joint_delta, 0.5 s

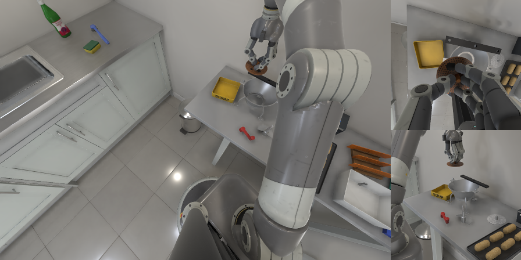R joints -45 40 -4 54 -40 109 79, 563 424 1128, 4 -13 -99, 31 -94 14, 9, tips 0 -12 175, 30 6 176, 0 20 178, -30 7 176. Torso joints 729. Camera -20 202 1576, 29 32 -90, 74 -67 0

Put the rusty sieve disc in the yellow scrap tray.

R442644499353495522562491t500505497i500500500m500493498r500500500
